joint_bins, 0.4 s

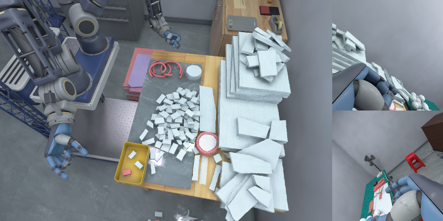R joints 55 3 3 139 20 -42 85, 487 -539 509, 87 -48 -8, -48 -85 -22, 37, tips 13 5 105, 13 72 105, 5 36 63, -9 33 55. L joints 36 49 10 125 100 80 -83, 644 117 315, 5 -100 1, -100 -5 4, 0, tips 18 -37 68, 15 -39 104, 5 -37 62, -8 -34 55. Torso joints 627. Camera 742 -608 972, -10 48 -87, 99 16 -2

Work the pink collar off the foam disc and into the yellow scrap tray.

123 152 129 120 90 103 109 66 128 134 128 128 122 128 128 128 127 128 128 128 113 128 129 118 138 112 105 0 128 128 128 128 128 128 128 128 128 128 128 128 128
